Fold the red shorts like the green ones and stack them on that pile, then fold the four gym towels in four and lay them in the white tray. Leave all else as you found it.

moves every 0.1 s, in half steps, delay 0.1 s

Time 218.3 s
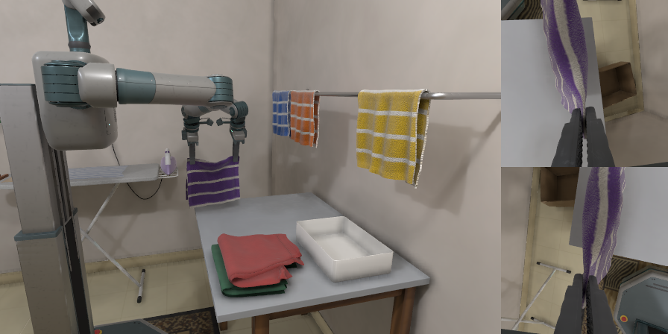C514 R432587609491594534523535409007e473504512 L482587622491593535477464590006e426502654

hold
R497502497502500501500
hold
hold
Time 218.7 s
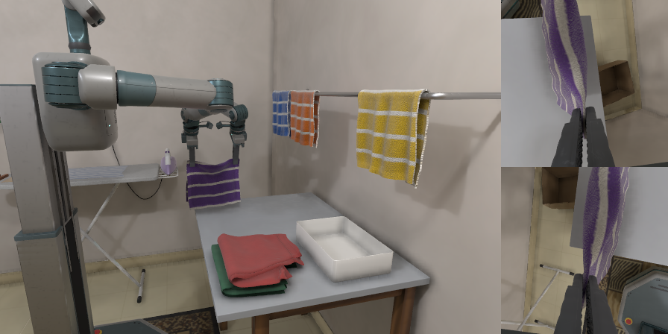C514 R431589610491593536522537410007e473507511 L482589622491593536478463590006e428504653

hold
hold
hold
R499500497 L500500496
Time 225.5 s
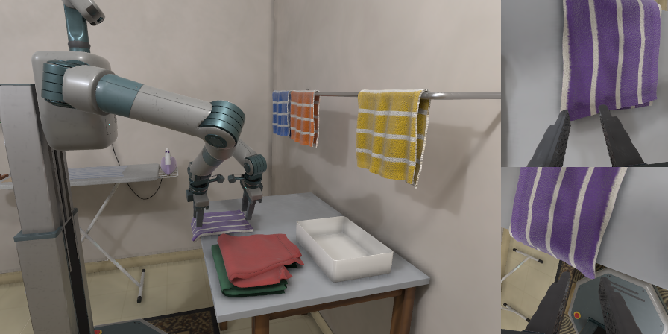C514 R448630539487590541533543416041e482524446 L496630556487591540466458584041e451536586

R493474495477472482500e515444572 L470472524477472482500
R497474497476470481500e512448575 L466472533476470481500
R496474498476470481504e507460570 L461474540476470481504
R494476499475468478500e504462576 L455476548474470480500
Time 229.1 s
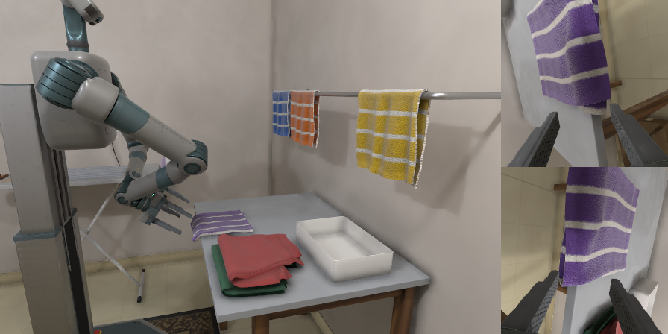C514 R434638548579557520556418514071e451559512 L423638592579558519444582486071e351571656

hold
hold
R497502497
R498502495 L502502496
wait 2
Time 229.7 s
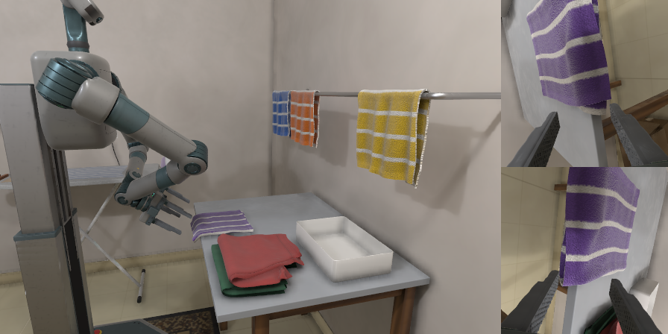C514 R434638548579558520556418514071e451559512 L423638592579558519444582486071e351571656

hold
hold
R505510498501500498505e503504493 L505512493502500496505
R513518499500500496513e501514483 L511524490502500494513
R522524499501500492500e499520476 L520536485503500493500
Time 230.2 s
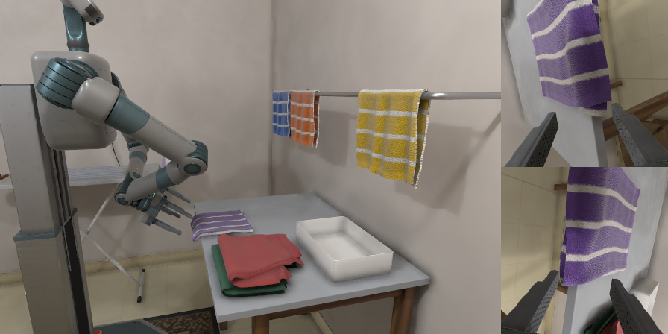C514 R434638548579557520556418514072e451560512 L423638592580557519444582486075e351572656

R527528498502500490510e499524471 L527540483503498493509
R530528502504500491500e499526467 L532542486502498490500
R533528503504500491500e499528461 L537542490502500490503
R537526505503500493500e503524458 L541538496501500492500
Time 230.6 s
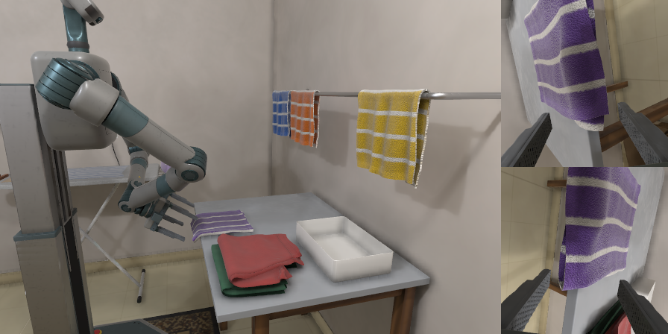C514 R438643548582553520552415513094e450564507 L428645590582553521448585487093e353577651

R539526506502498494503e506522455 L544534499502500494500
R539522506e509518454 L546530504
R536520507e510516456 L546526509
R534516508500500500500e509510463 L545520511
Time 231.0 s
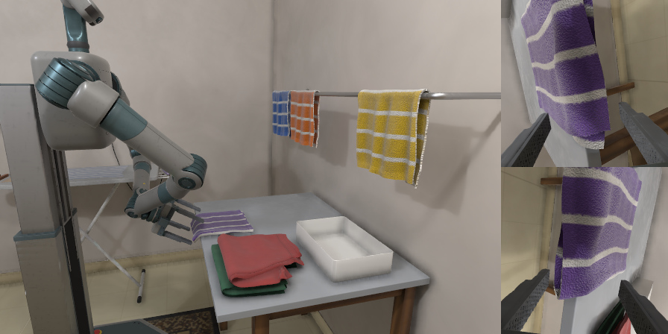C514 R446647549584550521549413512097e450569499 L436651590584550521452587488096e357580647

R529512508500500500493e508506471 L538514512
R519504506e506504476 L523502508
R506498501500500500483e505504478 L506490501500500500494
R497492497e502506479 L494480498
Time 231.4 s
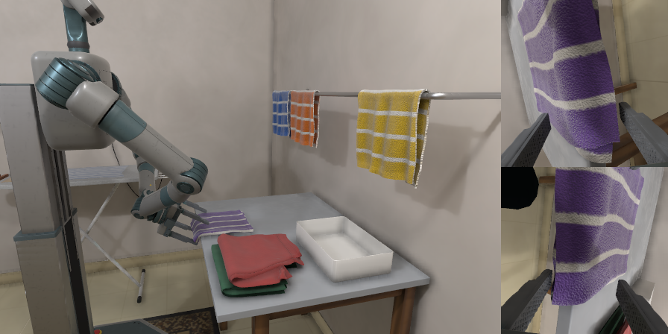C514 R451649550584550520549414512077e451571494 L442653592584550521452587488096e360580647

R492492494500500500484e500508480 L489474495500500500480
R489492495e500510480 L485474496
R488492497501498498484e497512481 L483476495500500500472
R488494497e497512481 L483480495
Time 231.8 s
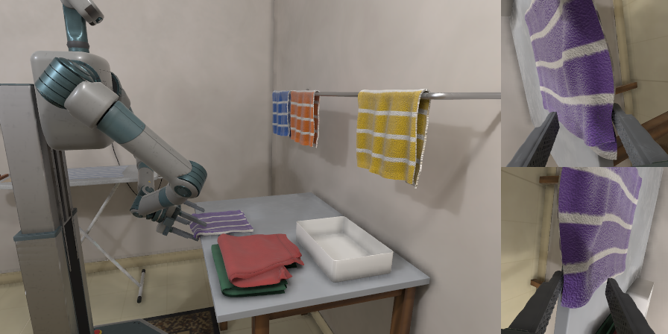C514 R449647550584550520549414512046e450573490 L440649591584550521452587488058e360579648

R491494496e496510483 L485482494
Re499504487 L487490494
hold
hold
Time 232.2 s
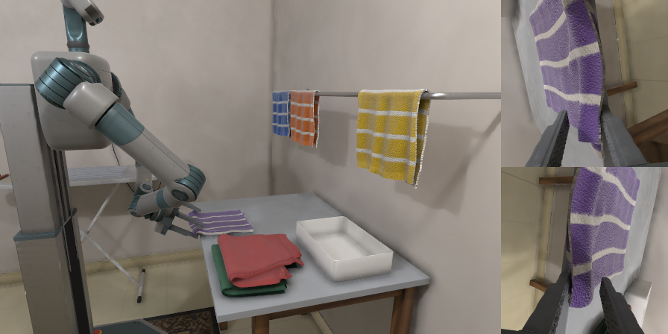C514 R448646550584550521548413512044e449575487 L438646591584550521452587488044e358578649

hold
hold
R496504498500502500493e499504493 L497504497500500500492
R494506498500502500481e495510487 L495506496500500500481
R491510496e490516483 L493510497
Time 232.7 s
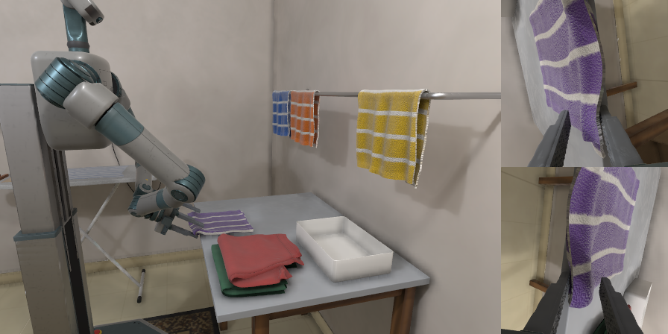C514 R448646550584550521548413512027e449575487 L438646591584550521452587488026e358578649

R489510495502500501490e489516480 L491510496500502500490
R489512495502500501490e487516479 L491512496500502500490
R489512495502500501492e486516481 L491512496500502500492
R491512496500500500492e486516481 L491512496500500500492
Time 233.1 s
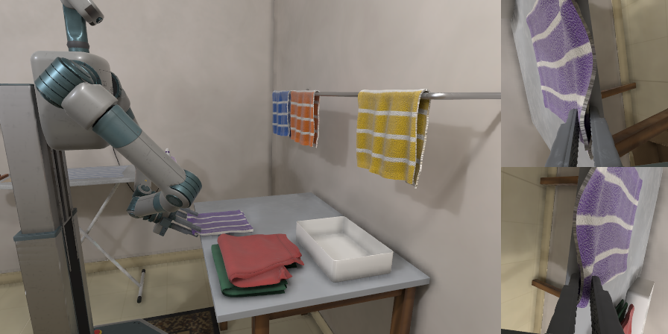C514 R446648549584550520549414512015e446579484 L437648590584550520451587488014e357578649

R493510497500500500493e487516484 L491510496
R494508498500500500495
R497504497500500500495
hold
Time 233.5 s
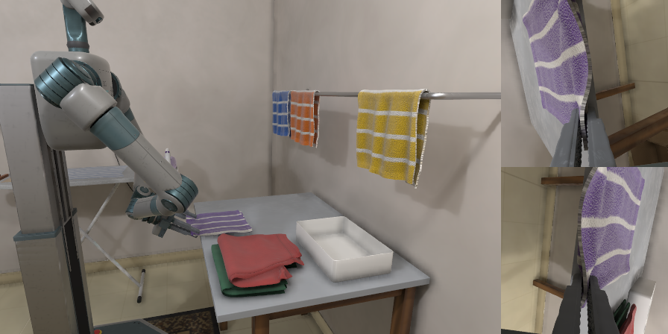C514 R446649549584550520549414511009e444582481 L435649590584550520451587488008e357579649

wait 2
R501486498499500502500e508496486 L503484499499500502500
R507468499498498506500e520488483 L509466499498500504500
R514452502499498508500e534476482 L517450501499500508500
R522444505499498508500e543466490 L523444503499500508500
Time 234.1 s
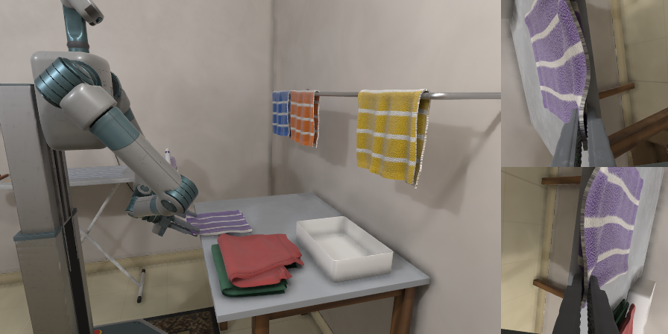C514 R446648549584551520549414512008e444582479 L436648590584550520451586488008e357578650

R532440507498500510500 L530440506498500510500
R538436508498500510500 L537436509498500510500
R545432511497500512500 L545432511497500512500
R551430513497500512500 L552430511496500514500
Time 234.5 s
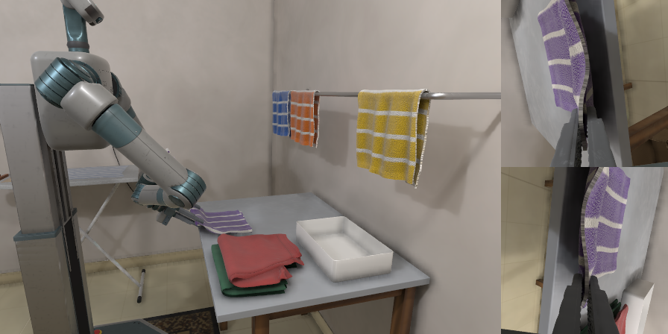C514 R451637550580556520555417513008e452576477 L441637591581556520446583487008e361574654

R557428514496500514500e558436492 L556426511496500514500e555458528
R558424512496500514500e560432493 L558422512496500514500e562454527
R559418510497500512500 L558418512497500512500e564454523
R558416507497500512500 L560416508497500512500e564456519
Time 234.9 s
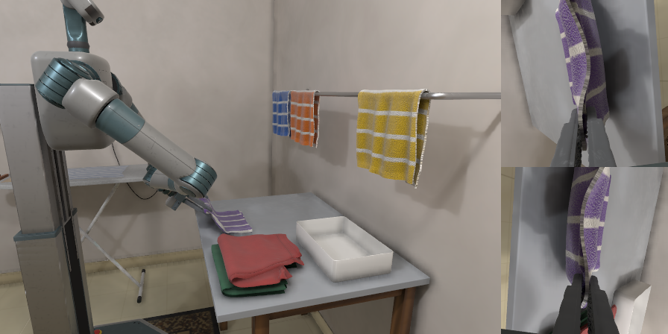C514 R460624553576563519561422515008e461566475 L450624593576562518439578485008e369567658

R558412507498500510500 L559412506498500510500e565456515
R559410506498500510500 L559410504498500510500
R560408502496500509500 L560408502498500510500
R558408501498500510500 L558408501498500510500
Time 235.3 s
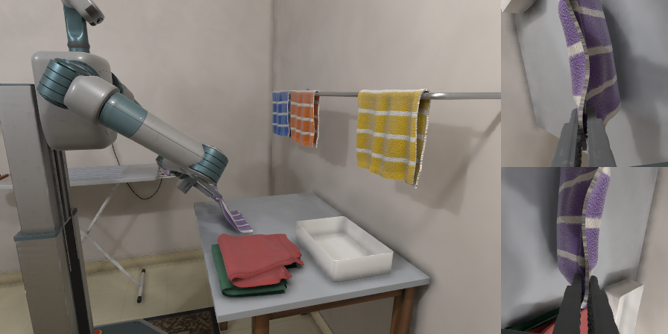C514 R470610554571568518566427516008e469555473 L461610595572568517434574484008e380560661

R557408498498500510500 L557408498498500510500
R554410497498500510500 L554408497498500510500
R552410496e534424482 L553408494
R551410493e531424483 L549408493
